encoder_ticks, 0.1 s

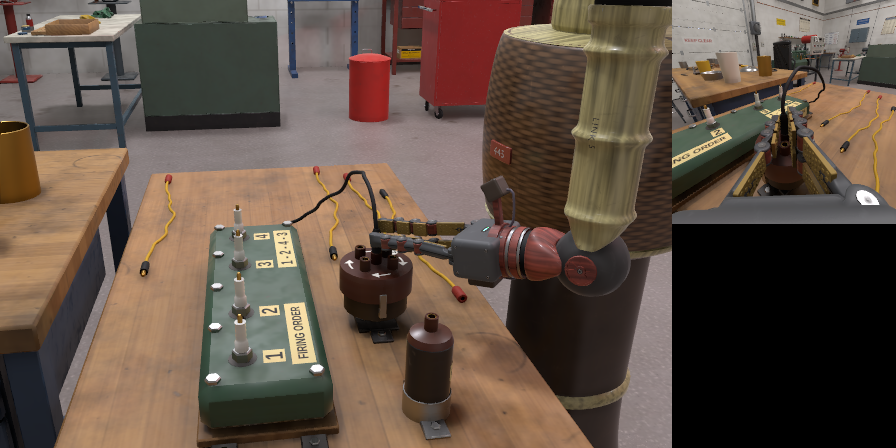R joints -53 55 52 68 -71 82 -4, 466 145 140, 57 -81 -16, -82 -57 1, 12. Torso joints 464. Base. Camera 803 908 512, -30 -87 -39, -95 32 0
1446,2679,2639,2826,1235,2984,2000,12,464,0,0,2048

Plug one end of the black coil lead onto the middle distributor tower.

1446,2679,2638,2826,1237,2986,1999,27,464,0,0,2048
